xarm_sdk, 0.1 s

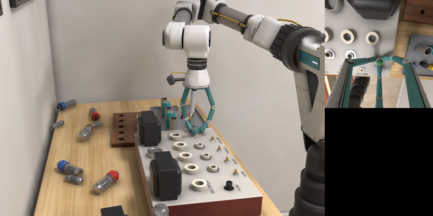R 374 -135 82, 0 0 -100, -39 -92 0, 19, tips 0 -13 198, 14 7 199, -15 10 199. Base. Camera 599 983 570, -10 -93 -34, -99 11 -1
arm.set_servo_cartesian([374.0, -135.0, 81.5, -179.8, -0.1, -23.2])
arm.set_gripper_position(91)
arm.move_thumb(0.0, -13.1, 198.5)
arm.move_index(14.4, 7.3, 199.1)
arm.move_middle(-14.6, 10.4, 199.0)
base.move(0.0, 0.0, 0.0)

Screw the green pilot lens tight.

arm.set_servo_cartesian([372.9, -135.0, 82.4, -180.1, 0.4, -57.2])
arm.set_gripper_position(19)
arm.move_thumb(0.0, -2.7, 194.8)
arm.move_index(-3.8, 1.5, 193.1)
arm.move_middle(-0.9, 0.2, 193.2)
base.move(-0.1, 0.0, 0.0)
